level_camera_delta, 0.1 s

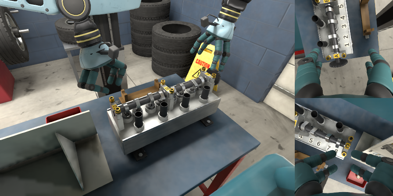R -108 294 366, 23 96 -18, -61 0 -79, 28, tips 19 -23 111, 19 22 111, -19 22 111, -19 -22 111. L 214 285 538, -28 96 -10, -32 0 95, 112, tips 19 66 131, 19 -66 131, -19 -66 131, -19 66 131. Base. Camera 509, 0 66 75, 100 0 0

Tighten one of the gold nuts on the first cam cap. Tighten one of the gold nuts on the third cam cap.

R500500500500500500554t500468520i500533521m500533521r500467521 L500500500t500500500i500500501m500501501r500500500 B500500500
